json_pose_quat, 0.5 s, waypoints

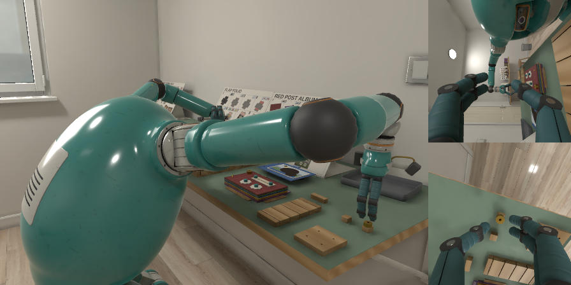R 422 -477 57, 2 1 -100, -95 -32 -2, 32, tips 0 -26 146, 12 24 147, -12 24 147. L 413 131 174, -55 -83 3, 6 -8 -100, 39, tips 0 29 146, 12 -28 146, -12 -28 147. Base. Camera -255 -822 378, 55 80 -24, 83 -56 0
{"right": {"position": [0.422, -0.477, 0.057], "rotation": [0.009, -0.812, 0.583, -0.004], "gripper": 0.032, "thumb": [0.000, -0.026, 0.146], "index": [0.012, 0.024, 0.147], "middle": [-0.012, 0.024, 0.147]}, "left": {"position": [0.413, 0.131, 0.174], "rotation": [0.176, -0.230, -0.657, 0.696], "gripper": 0.039, "thumb": [0.000, 0.029, 0.146], "index": [0.012, -0.028, 0.146], "middle": [-0.012, -0.028, 0.147]}, "base": [0.000, 0.000, 0.000]}

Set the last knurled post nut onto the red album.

{"right": {"position": [0.423, -0.476, 0.036], "gripper": 0.021, "thumb": [0.000, -0.018, 0.144], "index": [0.012, 0.018, 0.145], "middle": [-0.012, 0.018, 0.145]}, "left": {"rotation": [0.177, -0.229, -0.656, 0.697], "thumb": [0.000, 0.029, 0.145]}}
